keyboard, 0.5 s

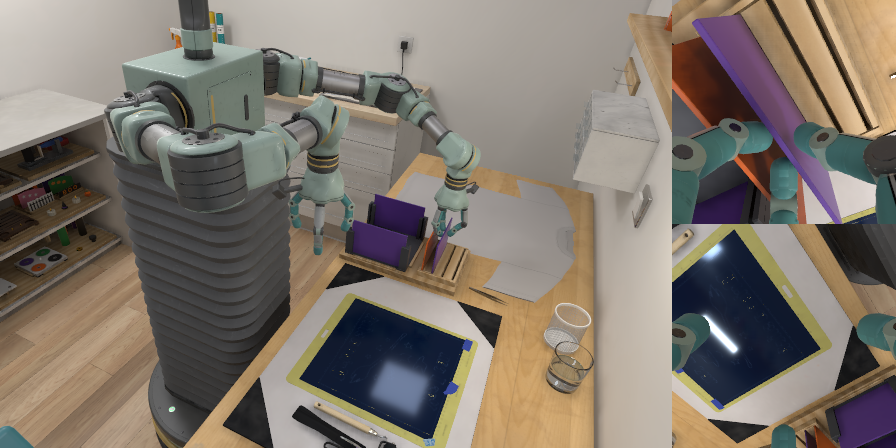R -5 537 773, 0 100 0, 4 0 100, 99, tips 0 -58 147, 50 28 147, -50 29 147. L 355 731 1084, 0 100 0, 90 0 -44, 17, tips 0 16 146, 14 -9 146, -14 -8 146. Base. Camera 1616, 3 56 83, 100 -5 0

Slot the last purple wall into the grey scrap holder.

L> a1 f1 x15 thumb 0 -6 0 index -6 4 0 middle 6 4 0
